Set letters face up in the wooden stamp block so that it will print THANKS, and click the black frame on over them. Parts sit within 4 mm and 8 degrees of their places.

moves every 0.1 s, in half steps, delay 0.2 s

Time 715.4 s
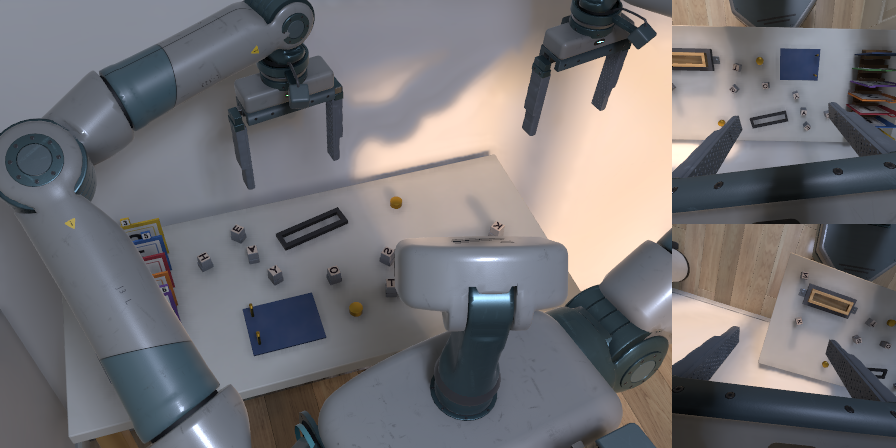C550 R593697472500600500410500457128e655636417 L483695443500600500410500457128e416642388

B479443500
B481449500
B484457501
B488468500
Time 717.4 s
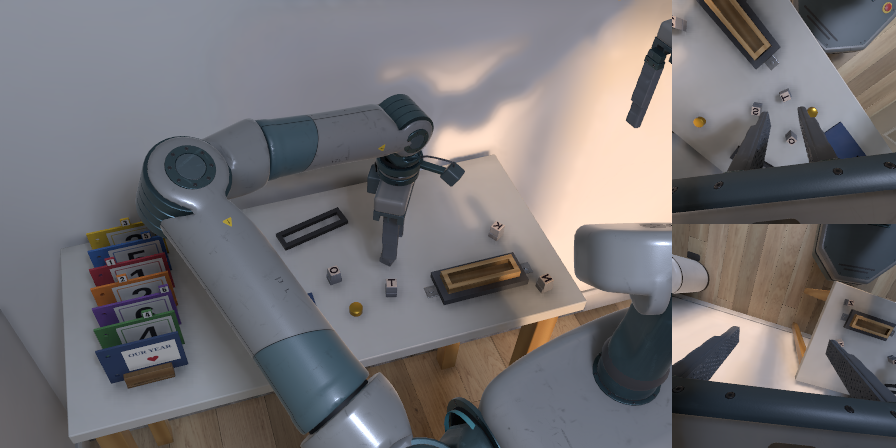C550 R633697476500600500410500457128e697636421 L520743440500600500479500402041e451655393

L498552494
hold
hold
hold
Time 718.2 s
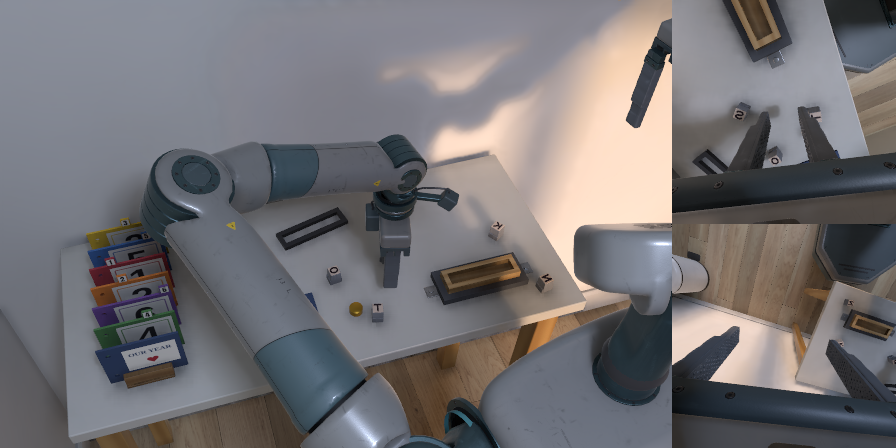C550 R632697475500600500410500457128e697636421 L519758439500600500500500400041e451663396

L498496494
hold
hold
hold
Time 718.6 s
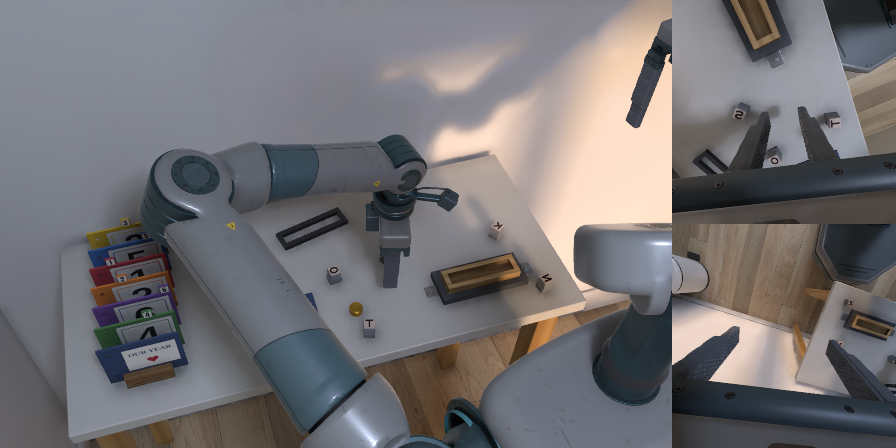C550 R632697476500600500410500457128e697636421 L519757439500600500500500400041e450663396

hold
L487498473
L476498447
L458496413
L449496393e436488431
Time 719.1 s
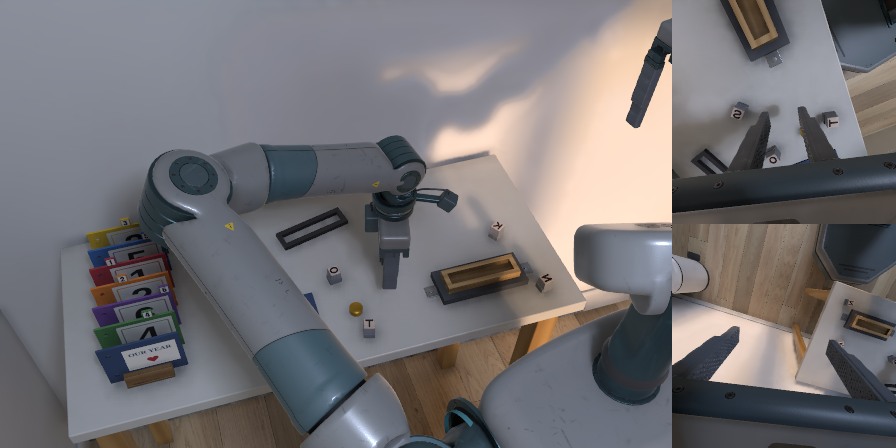C550 R633697476500600499410500457128e697636421 L518757437500600500500500400041e450663396

L451498399e441490433
L462502420e452496447
L477504451e473500469
L489502474
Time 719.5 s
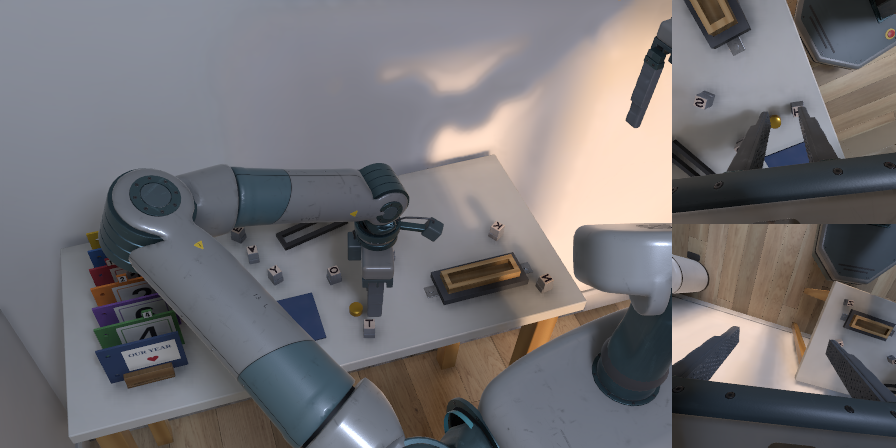C550 R632697475500600500410500457128e697636421 L511757422500600501500501400041e441661386

hold
L499498496500500500500
hold
hold
L499514498
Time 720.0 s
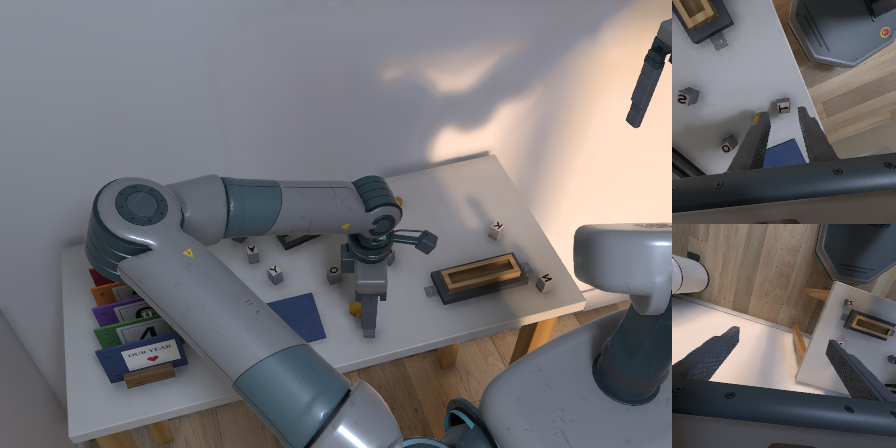C550 R633697476500600499410500457128e697636421 L509758418500600500500500400041e438660382

L499528498
L497544497
L497548497
L497546497
L499536498
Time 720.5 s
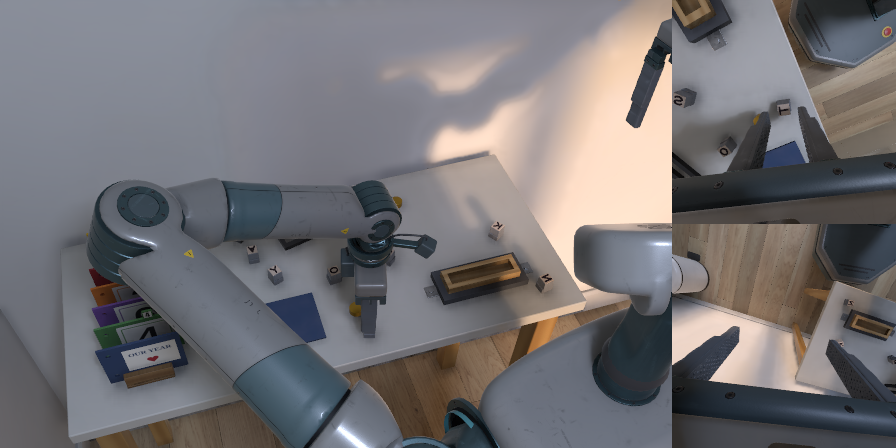C550 R633697475500600500410500457128e697636421 L509761418500600500500500400041e437663383

L501522497
L501510497
hold
hold
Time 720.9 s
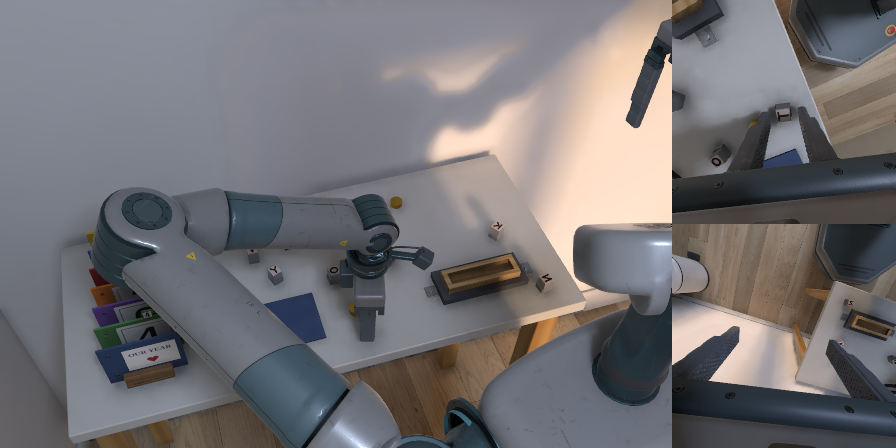C550 R632697476500600500410500457128e697636421 L508768418500600500500500400041e437668385

hold
L499498498500500500460
hold
hold
hold
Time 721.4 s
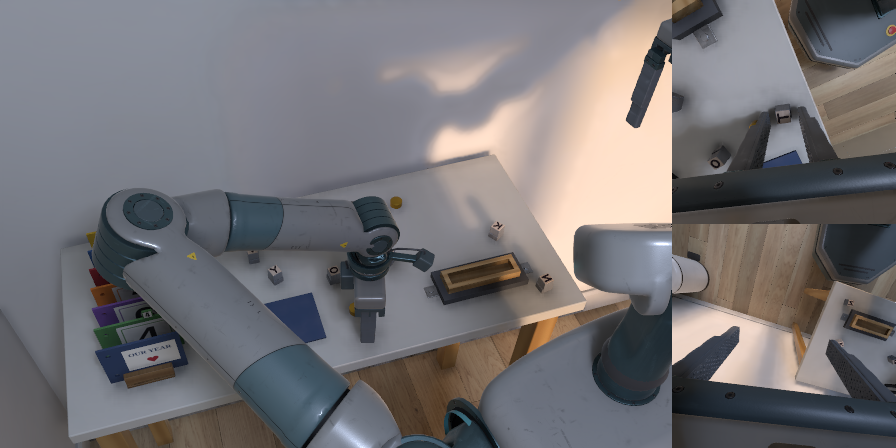C550 R632697475500600500410500457128e697636421 L509768418500600500500500400030e437668385

L499494498
L499474498e502480493
L504448501500498500500e505462490
L525418511500494500500e523442499
L555400524500490500500e544436519
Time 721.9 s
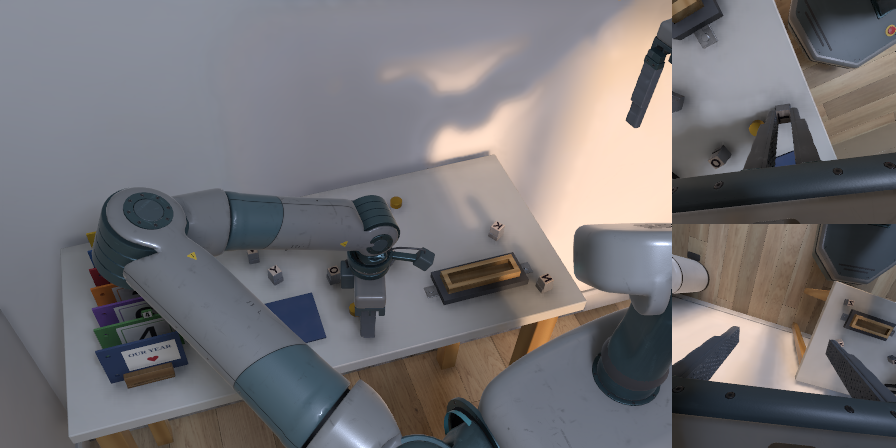C550 R632697476500600500410500457128e697636421 L509767418500600500500500400019e437667385

L593412544500486500500e579440553
L626436558500484500500e608454581
L648464568500482500500e631472599
L656484573502480499500e642488601
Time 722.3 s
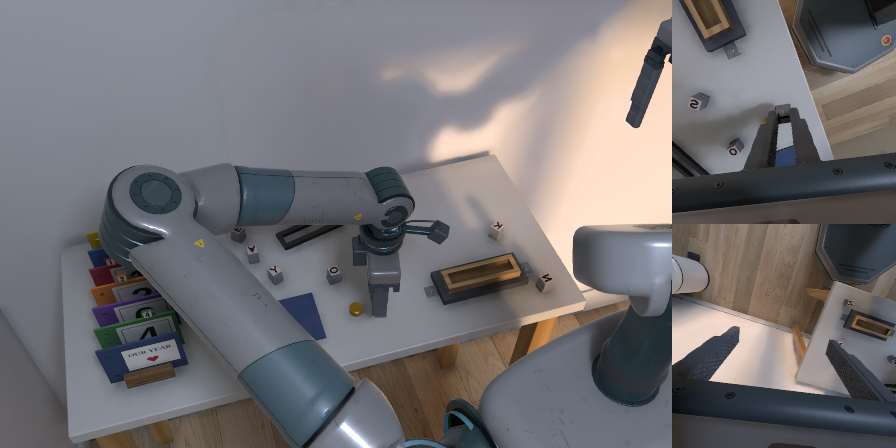C550 R632697475500600500410500457128e697636421 L515754421500600500504500400019e443658387

L659494575502478499500e647500596
L658498573501480497500e648508587
L658504573501480497500
L650510569501482497500
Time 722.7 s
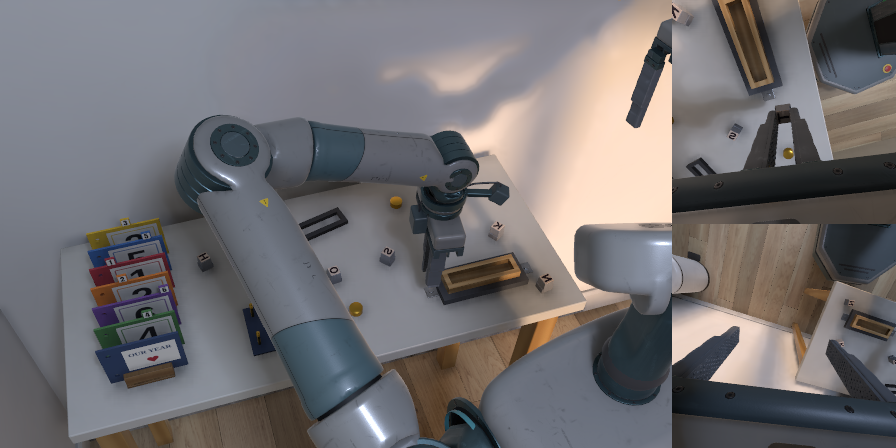C550 R633698476500600499410500457128e697635421 L539750433499600499515500401019e465654403

L628524558502486499500
L597536543504490499500
L560542526
L532542512
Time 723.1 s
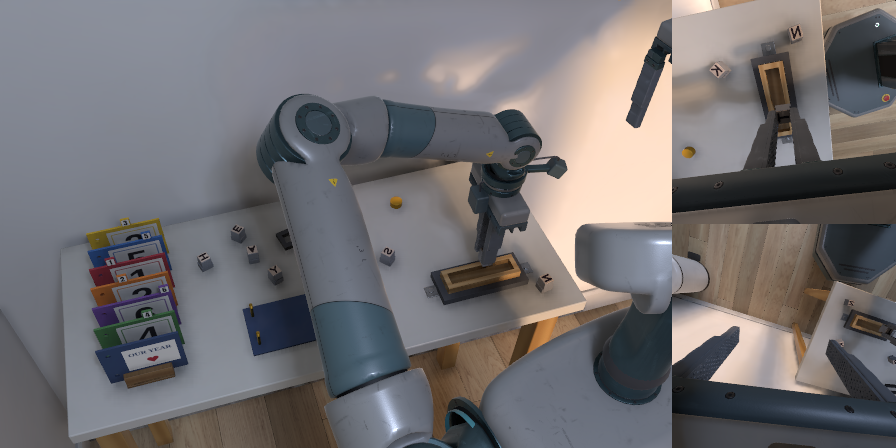C550 R633697476500600500410500457128e697635421 L563751444499600499525499403019e489657414

L512528504
L504516501
hold
hold
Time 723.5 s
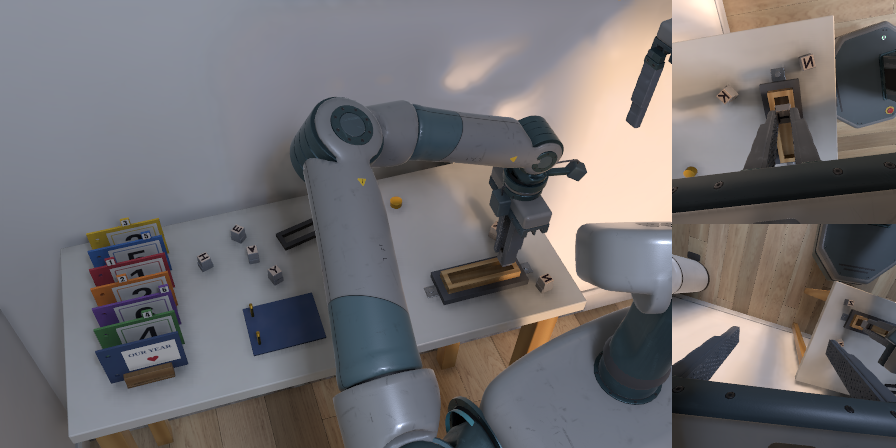C550 R632697475500600500410500457128e697635421 L571757448500600500527500404019e497662418

hold
hold
L499500498
L500504500
L500510500
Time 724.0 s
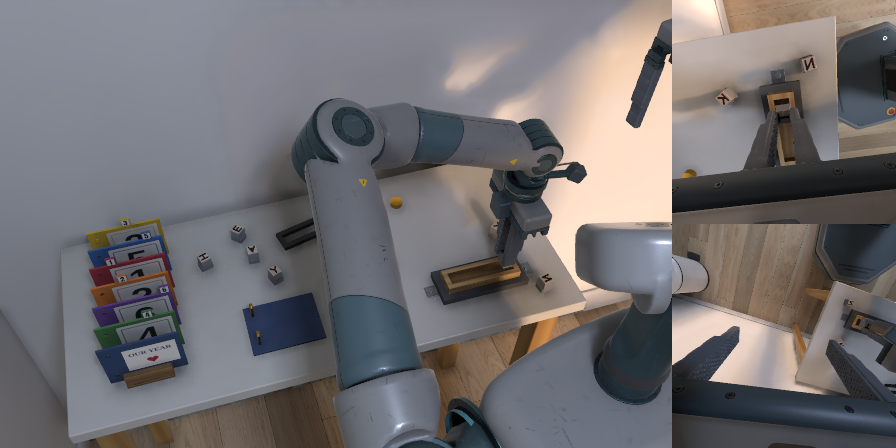C550 R633697475500600500410500457128e697635421 L572758448500600500527500404019e497662418

L501512502
L500512500
L500512500
L502512499
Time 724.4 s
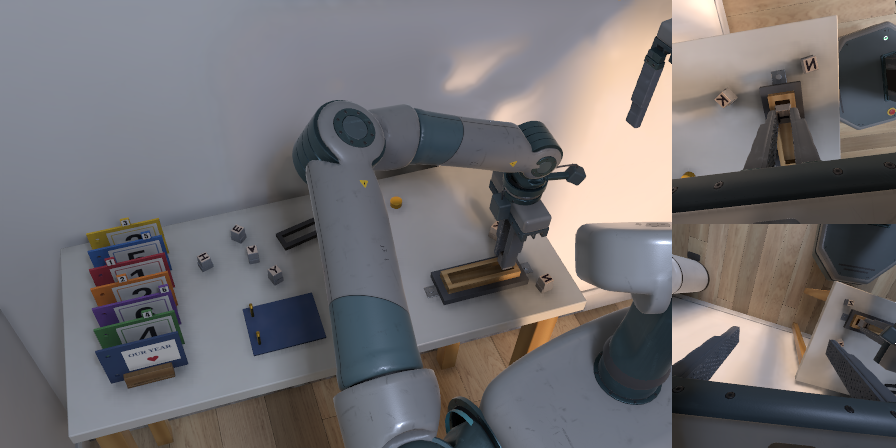C550 R633697476500600500410500457128e697635421 L572760448500600500527500404019e497663419

L504512499
L506512500
L508512499
L508512499
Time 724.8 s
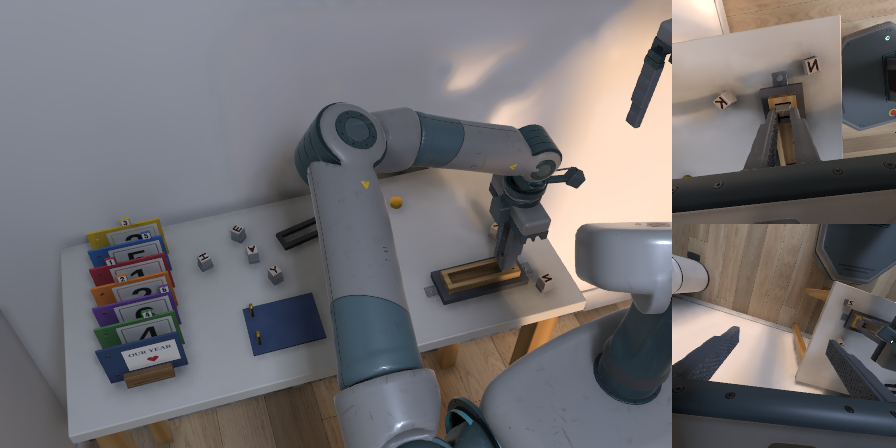C550 R632697476500600500410500457128e697635421 L572762449500600500527500404019e498665419

hold
hold
hold
L501500497500500500522
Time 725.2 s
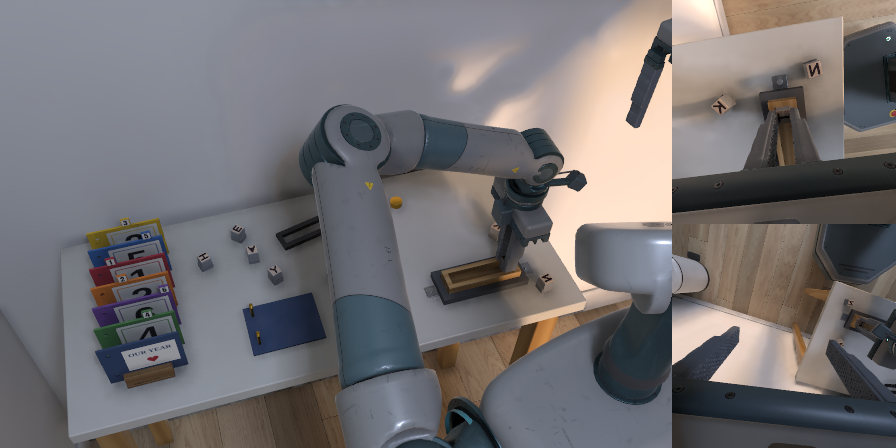C550 R632697475500600500410500457128e697635421 L573764449500600500527500404019e499666420

hold
hold
hold
L497492499
L497468497499498498500
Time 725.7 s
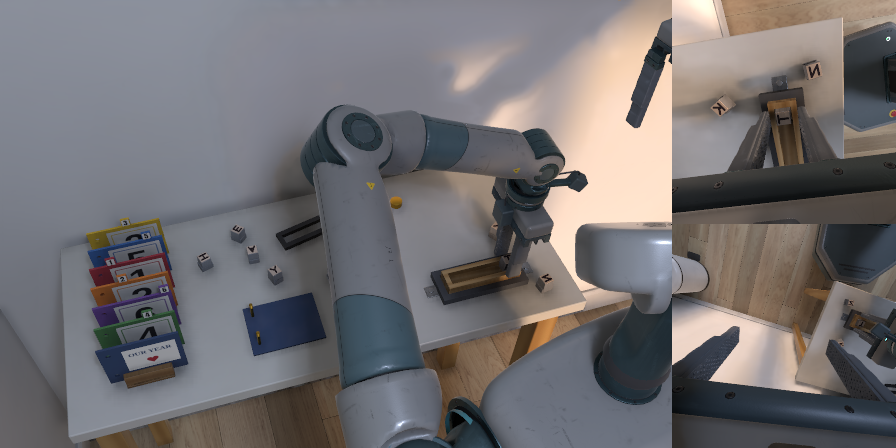C550 R633697476500600500410500457128e697635421 L574764449499600500527500404041e500666420

L487446498500494500500e489466487
L448430501500482500500
L401432502500468500500
L360450504500454500500
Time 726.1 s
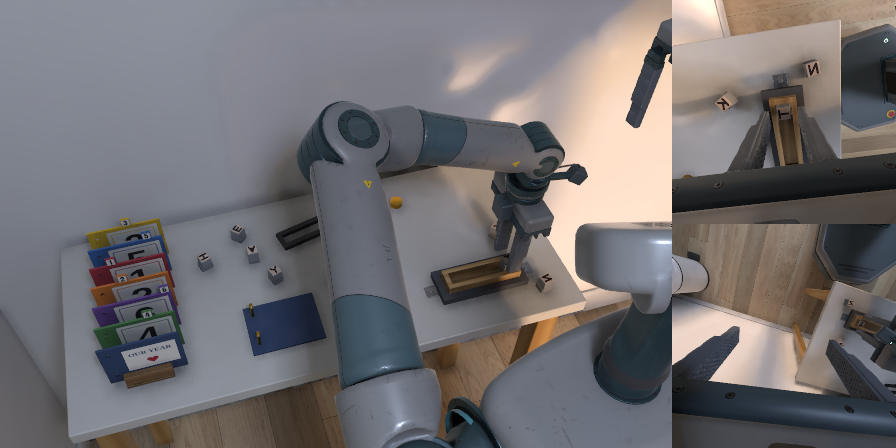C550 R633697476500600499410500457128e697635421 L571758449500600500530500405041e497662418

L335470506500446500500
L324486505500438500500e372480442
L320494506500432500500e375484437
L320496505500428500500e382486433
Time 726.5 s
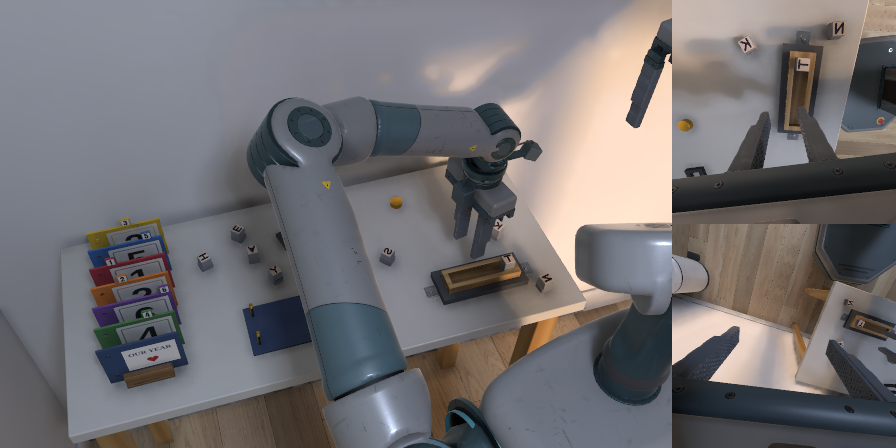C550 R632697475500600500410500457128e697635421 L551752450500600500551500414041e483657413

L318498505500426500500e389492430
L318498505500424500500
L318498505500422500500
L319498507501420502500
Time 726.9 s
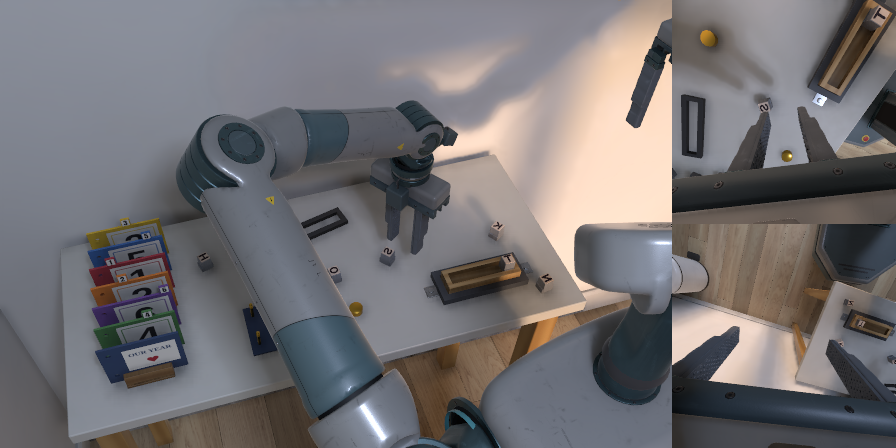C550 R633697475500600500410500457128e697635421 L523752452500600500580500440041e463654402

L319498507499420503500
L319500507499420503500e432508437
L318500505498422501500e437510439
L318498505501424502500
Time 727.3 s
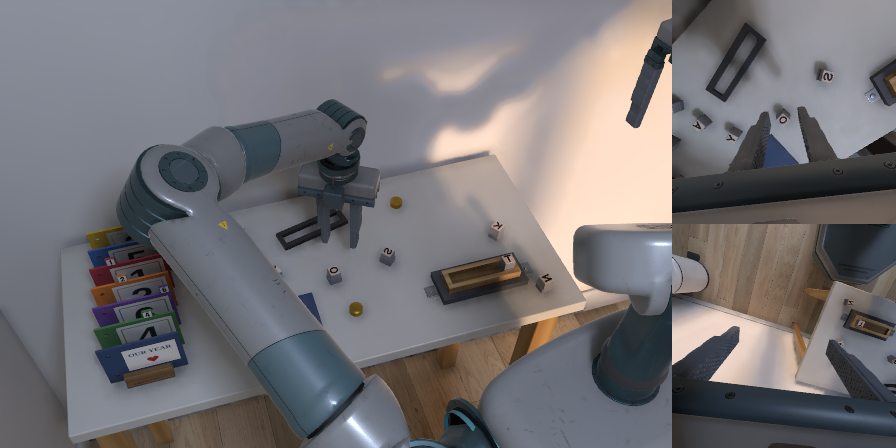C550 R632697475500600500410500457128e697636421 L494752453500600500598500480041e448655390

L318498505501428502500
L320500505501432502500
L322504506501436502500e451550462
L331514505501444502500e459554472
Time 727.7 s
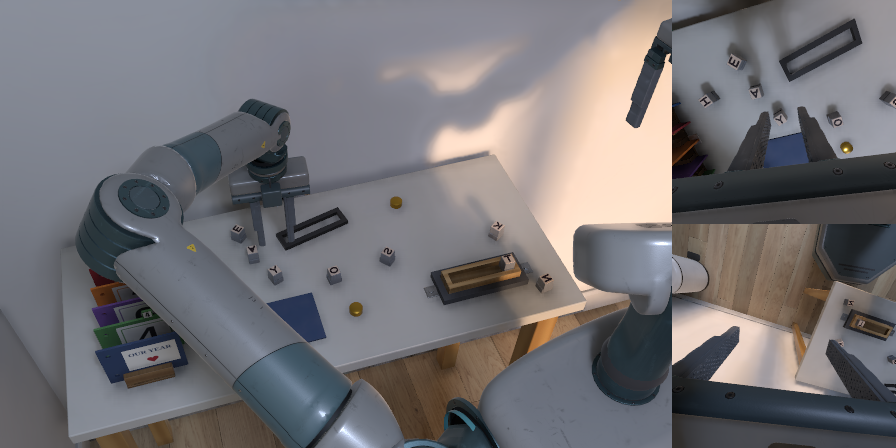C550 R632697475500600500410500457128e697636421 L465752455500600500598500522041e438656380

L347526504501452502500
L389540502501466502500
L432546500501478502500
L470536500
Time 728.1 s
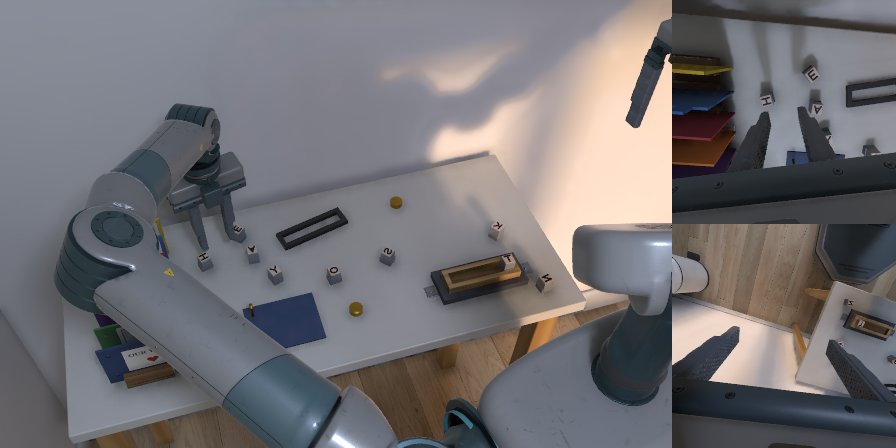C550 R632697475500600500410500457128e697636421 L439754456500600500586500551041e430664374

hold
hold
hold
hold
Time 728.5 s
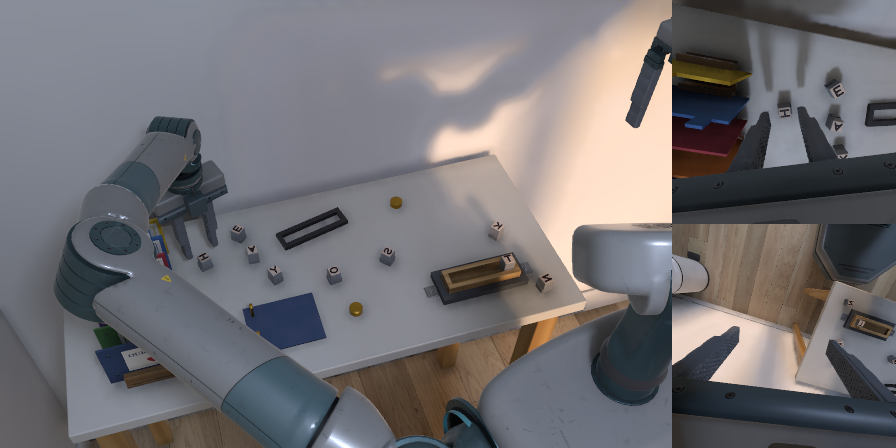C550 R632697476500600500410500457128e697636421 L433760456500600500582500557041e429668374

hold
hold
L502498499
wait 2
L501498497
hold
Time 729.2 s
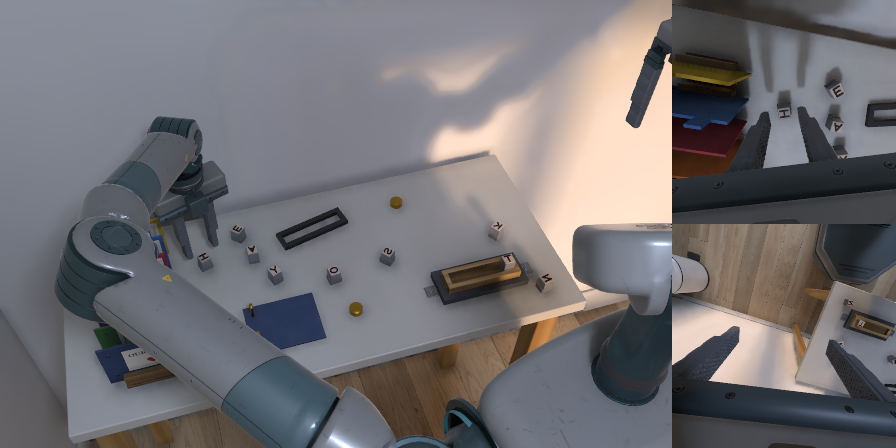C550 R632697475500600500410500457128e697636421 L433760457500600500583500556041e429668374

hold
L499502498
L497518499
L497536499
L497546499
L498544501
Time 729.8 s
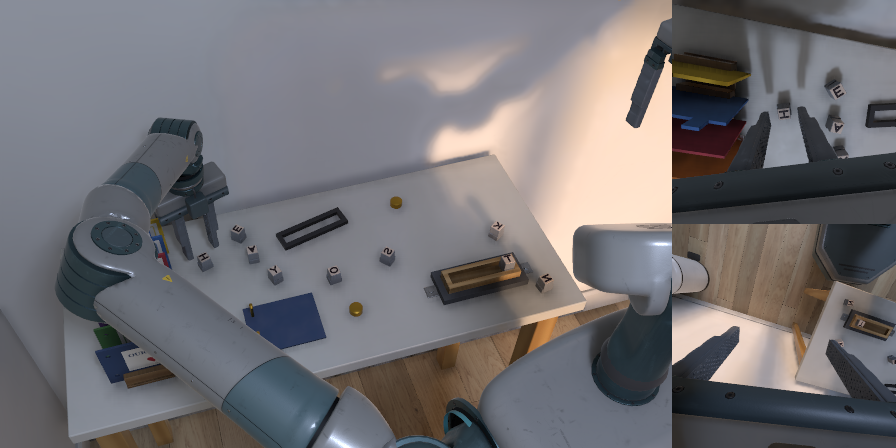C550 R632697475500600500410500457128e697636421 L433761457500600500583500556041e429669375

L499532498
hold
hold
hold
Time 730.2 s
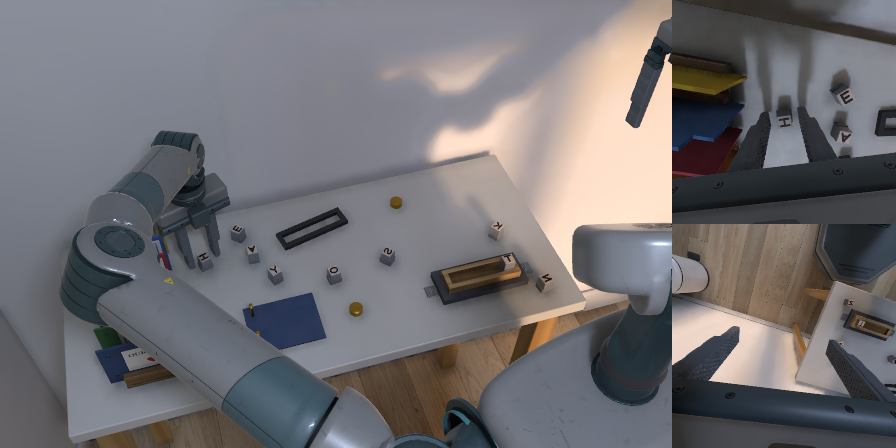C550 R632697476500600500410500457128e697636421 L433768457500600500583500556041e429673376

hold
L499498498500500500460
hold
hold
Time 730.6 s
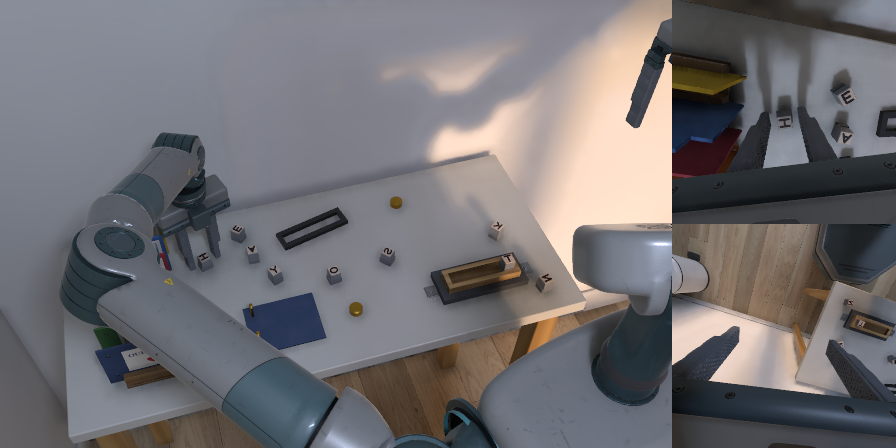C550 R632697475500600500410500457128e697636421 L433769457500600500583500556036e429673376

hold
L501486497
L501462497
L514432497500494500500
L539404495500486500500
